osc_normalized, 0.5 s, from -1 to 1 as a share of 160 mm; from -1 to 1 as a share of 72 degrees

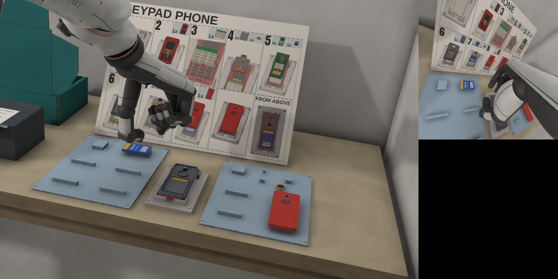R 644 -31 69, 0 -1 -100, 82 -57 1, 18, tips 24 39 155, 25 95 157, 9 62 105, -14 57 94, -30 56 84. Base. Camera -205 -249 486, 90 11 -42, 17 -98 10

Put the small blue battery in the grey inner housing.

[0.186, 0.182, -0.113, -0.004, 0.002, 0.373, 0.74, 0.000, 0.000, 0.000, 0.000, 0.000, 0.000, 0.000, 0.000, 0.000, 0.000, 0.000, 0.000, 0.000, 0.000, 0.000, 0.000, 0.000, 0.000]
